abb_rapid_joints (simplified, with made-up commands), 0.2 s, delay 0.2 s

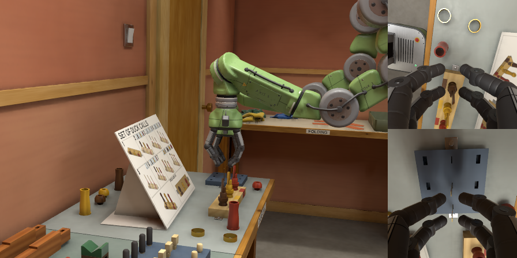R joints 7 5 38 54 140 119 -47, 540 -250 913, 0 0 -100, -100 0 0, 16, tips 18 -16 146, 18 17 147, -18 16 147, -18 -16 147. L joints 0 -19 61 71 119 149 -52, 460 199 1008, 0 1 -100, 99 17 0, 19, tips 19 17 146, 18 -18 147, -18 -18 146, -18 17 146. Torso joints 848. Base. Camera 205 1490 1301, 26 -95 -15, -96 -26 3
T_ROB_R: MoveAbsJ [6.7,4.5,37.9,54.2,140.1,118.8,-46.6], v10, fine, tool0;
T_ROB_R: g_MoveTo 16.2;
T_ROB_R: Set_thumb [18.3,-15.7,146.2];
T_ROB_R: Set_index [18.4,16.6,146.8];
T_ROB_R: Set_middle [-18.4,15.9,146.9];
T_ROB_R: Set_ring [-18.4,-16.0,146.8];
T_ROB_L: MoveAbsJ [0.0,-19.2,61.1,71.1,118.6,149.1,-51.5], v10, fine, tool0;
T_ROB_L: g_MoveTo 19.1;
T_ROB_L: Set_thumb [18.5,17.2,146.4];
T_ROB_L: Set_index [18.4,-17.8,146.6];
T_ROB_L: Set_middle [-18.4,-17.7,146.4];
T_ROB_L: Set_ring [-18.4,17.3,146.3];
Set_torso [847.5];
Set_base [0.0,0.0,0.0];

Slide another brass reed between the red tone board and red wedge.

T_ROB_R: MoveAbsJ [6.6,6.4,33.7,52.7,143.0,113.3,-43.5], v100, fine, tool0;
T_ROB_R: g_MoveTo 16.7;
T_ROB_R: Set_index [18.4,17.0,147.1];
T_ROB_R: Set_middle [-18.4,16.0,146.9];
T_ROB_R: Set_ring [-18.4,-16.2,146.7];
T_ROB_L: g_MoveTo 19.2;
T_ROB_L: Set_thumb [18.5,17.0,146.4];
T_ROB_L: Set_index [18.4,-18.1,146.6];
T_ROB_L: Set_middle [-18.4,-17.2,145.9];
T_ROB_L: Set_ring [-18.4,16.8,146.2];
